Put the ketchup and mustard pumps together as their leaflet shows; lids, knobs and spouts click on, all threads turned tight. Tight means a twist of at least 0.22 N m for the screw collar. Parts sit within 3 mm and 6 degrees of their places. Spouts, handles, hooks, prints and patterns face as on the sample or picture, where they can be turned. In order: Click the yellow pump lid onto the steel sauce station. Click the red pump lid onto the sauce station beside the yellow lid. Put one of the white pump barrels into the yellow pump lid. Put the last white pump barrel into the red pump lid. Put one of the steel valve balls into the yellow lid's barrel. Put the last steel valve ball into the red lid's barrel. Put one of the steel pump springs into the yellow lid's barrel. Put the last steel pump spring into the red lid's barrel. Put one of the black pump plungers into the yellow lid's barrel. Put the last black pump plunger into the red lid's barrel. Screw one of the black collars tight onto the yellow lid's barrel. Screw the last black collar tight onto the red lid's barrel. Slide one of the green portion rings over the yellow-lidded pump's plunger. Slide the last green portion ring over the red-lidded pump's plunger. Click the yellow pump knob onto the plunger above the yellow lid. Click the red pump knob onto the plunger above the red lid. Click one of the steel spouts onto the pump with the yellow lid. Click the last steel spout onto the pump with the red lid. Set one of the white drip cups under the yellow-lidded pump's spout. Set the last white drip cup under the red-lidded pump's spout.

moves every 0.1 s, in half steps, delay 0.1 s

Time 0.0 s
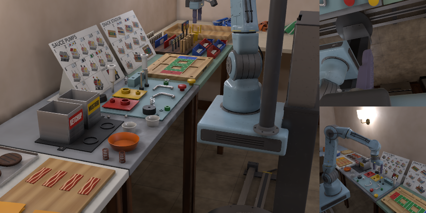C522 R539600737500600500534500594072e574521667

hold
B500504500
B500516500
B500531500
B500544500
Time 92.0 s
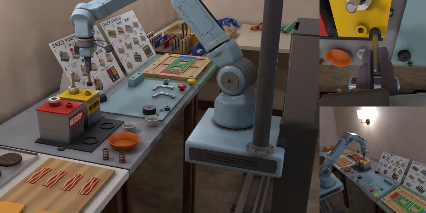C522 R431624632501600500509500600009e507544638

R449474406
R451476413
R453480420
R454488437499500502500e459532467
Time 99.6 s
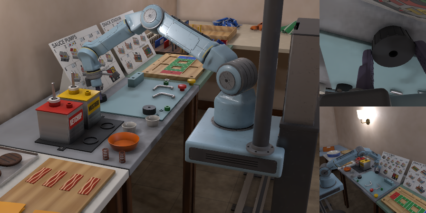C522 R435671681518598493483510598054e495581669

R498432496497468503504
R498416490496444505500
R496408486495430506500e523452488
R493408481495424506500e523454488
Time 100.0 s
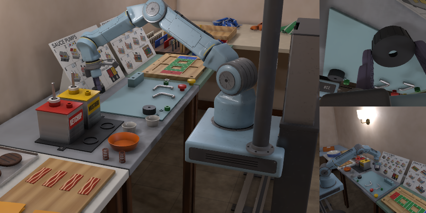C522 R434658680517598496461511591053e498573666

R493416475493424505500
R490420465495426506500
R489428458495430506500
R486434456496432505500
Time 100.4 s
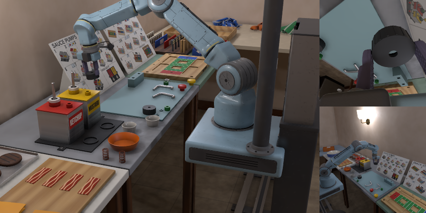C522 R432640675513599501417511555053e503563663

R484442449496432505500
R480442438495428506500
R481448430493426505500e504482483
R478456428493426505500
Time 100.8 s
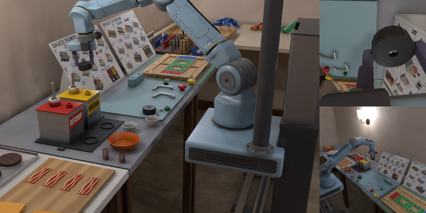C522 R429626664508600503400508506053e505556657

R476464424495426506500
R477468419495430506500
R481478425496442505500
R481490436496458505500
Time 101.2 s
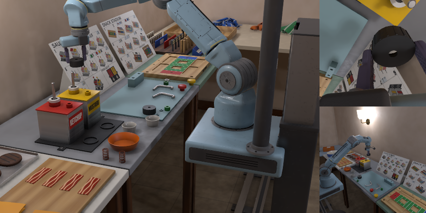C522 R424617647502600502412503453053e504554653

R489506461497478503500
R496520483
R500516497
R500506500
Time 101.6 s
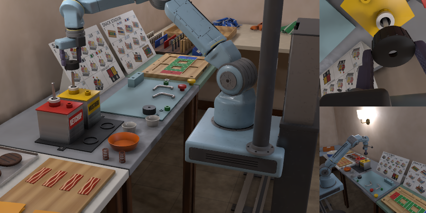C522 R422618638500600500423500436053e502554650

R499500502500500500500
R499500502
hold
hold
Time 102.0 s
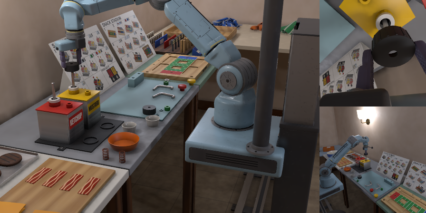C522 R422619638500600500423500436053e502554650

R500510500
R502520501
R500526503
R500526503
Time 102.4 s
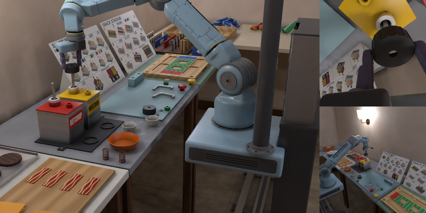C522 R422621638500600500423500436053e501555651

R500528500
R500532500e494516513
R500540500
R500548500
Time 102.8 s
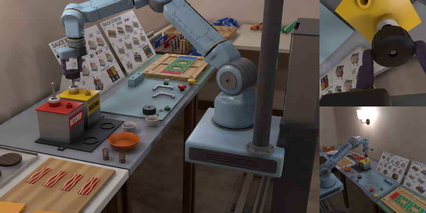C522 R422627638500600500423500436053e500557653

R498546499
R498538499
R500528500
R500520500500504500500
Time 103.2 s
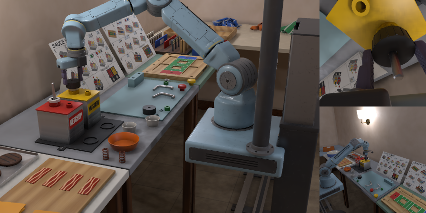C522 R422636638500600500423500436053e498561655

R504510495500528500500
R506506490500558500500
R506506484500580500500e499472459
R504506480500594500500e495458429
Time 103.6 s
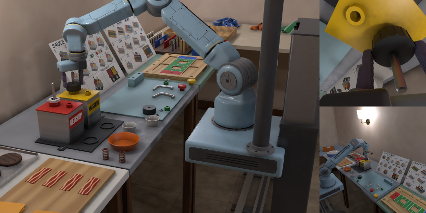C522 R423638636500600500412500453053e498561654

R500504479500602500500e493466435
R497504479500602500500
R491504479500604500500
R487504481500606500500
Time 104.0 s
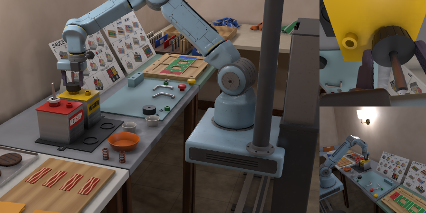C522 R423639632500600500403500524053e497554642

R483504483500608500500
R481504486500610500500
R478504489500612500500
R476504495500614500500
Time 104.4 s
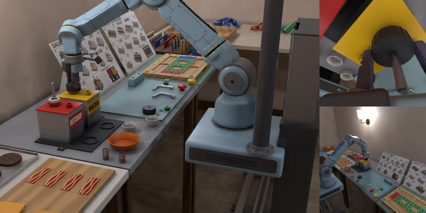C522 R420639628500600500449500586053e494553633

R476504500500616500500
R476504506500618500500
R477504512500620500500
R481504516500620500500e483514480
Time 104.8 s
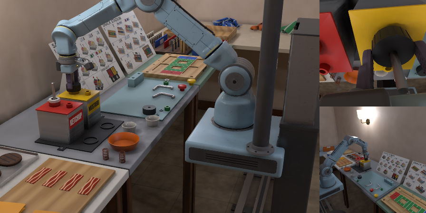C522 R415639627500600500531500595053e490555626

R484504518500620500500e485514484
R489504522500618500500
R495504524500618500500
R500504524500618500500
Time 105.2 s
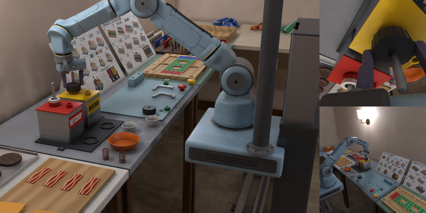C522 R410639631500600500593500537053e487558622

R506504524500618500500
R513504522500620500500
R517504520500620500500
R521504516500616500500
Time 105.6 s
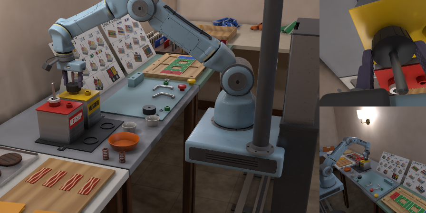C522 R411639637500600500588500452053e485559618

R523504510500616500500
R526504504500618500500
R528504498498618499500
R528504492498618499500
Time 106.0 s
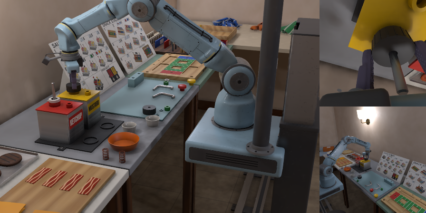C522 R415639640499600500520500402053e486557611

R525504487498614499500
R519506484498596499500e495508445
R513506485498572499500e490518441
R508504488498540499500e492516461
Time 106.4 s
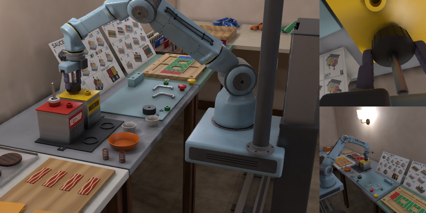C522 R420639640499600501443500418053e487557601

hold
hold
R500504494498500499510
R500502494
